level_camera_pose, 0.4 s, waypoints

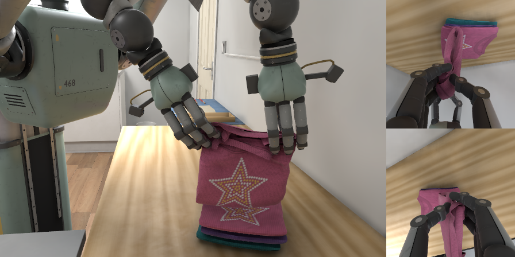R 176 165 521, 21 98 5, -18 9 -98, 5, tips 0 -6 142, 23 7 144, 0 16 147, -23 12 146. L 28 167 550, 59 81 -4, 18 -9 98, 5, tips 0 5 142, 23 -7 144, 0 -17 148, -23 -7 145. Base. Camera 398, 1 27 96, 100 -3 0
R544541380521598505482509402005t500500500i500500500m500500500r500500500 L507542387559581496518491598005t500500500i500500500m500500500r500500500 B500500500

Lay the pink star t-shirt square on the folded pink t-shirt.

R543542375520598501482505402000t500507497m500489497r500495498 L506542382559580494518494598000t500491496i500501499m500512495r500502499
